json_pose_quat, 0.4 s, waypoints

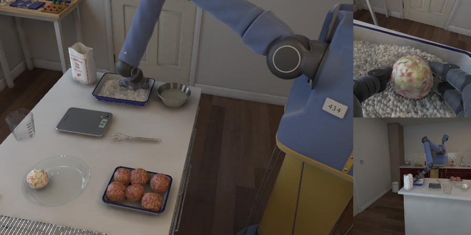R -34 -994 938, -57 -48 -67, -64 77 -1, 55, tips 0 -41 178, 15 36 179, -15 38 179. Base. Camera 1088 -60 1890, -67 -40 -62, -55 83 6
{"arm": {"position": [-0.034, -0.994, 0.938], "rotation": [0.382, 0.311, -0.858, 0.142], "gripper": 0.055, "thumb": [0.000, -0.041, 0.178], "index": [0.015, 0.036, 0.179], "middle": [-0.015, 0.038, 0.179]}, "base": [0.000, 0.000, 0.000]}

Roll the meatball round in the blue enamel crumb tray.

{"arm": {"position": [-0.034, -0.995, 0.938], "gripper": 0.039, "thumb": [0.000, -0.034, 0.175], "index": [0.015, 0.031, 0.177], "middle": [-0.015, 0.032, 0.178]}}
